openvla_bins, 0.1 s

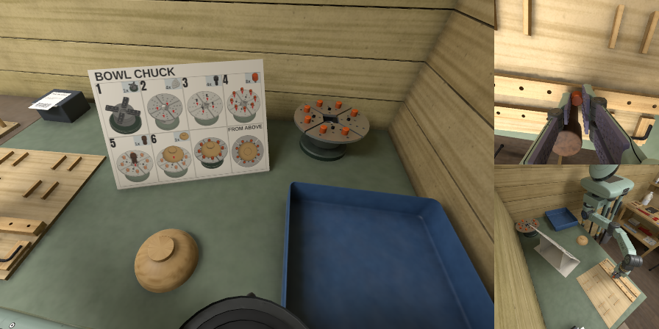R -622 109 497, 0 71 71, 100 -2 2, 16. Base. Head -2 45. Camera 1330, 0 -71 -71

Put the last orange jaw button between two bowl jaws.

128 127 127 128 128 128 16 128 128 128 128 128
